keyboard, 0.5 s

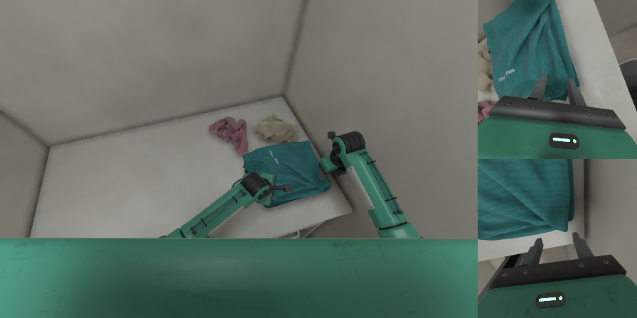R 358 723 386, 8 100 2, 95 -8 30, 62. L 142 772 337, 45 85 29, -19 41 -89, 42. Base. Head 0 57. Camera 1718, 0 84 54, 100 0 0

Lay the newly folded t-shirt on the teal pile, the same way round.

L> d12 f5 w4 k13 q16 j3
